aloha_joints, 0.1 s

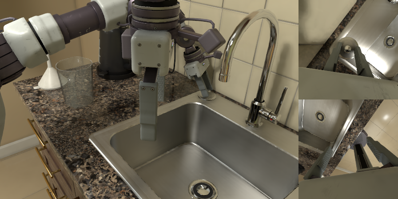R joints 137 -9 -102 76 -84 49 173, 438 85 1165, 0 0 -100, 0 -100 0, 104. L joints 112 36 131 56 60 18 154, 575 605 928, 44 -9 -89, -33 -94 -6, 38. Torso joints 686. Camera 483 -274 1397, -13 86 -50, 99 15 0
[1.960, 0.624, 2.287, 0.976, 1.051, 0.320, 2.692, 0.36, 2.389, -0.151, -1.772, 1.334, -1.463, 0.859, 3.018, 1.00, 0.686]

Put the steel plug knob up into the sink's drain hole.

[1.960, 0.616, 2.280, 0.985, 1.046, 0.313, 2.688, 0.00, 2.389, -0.151, -1.772, 1.333, -1.463, 0.859, 3.018, 1.00, 0.686]
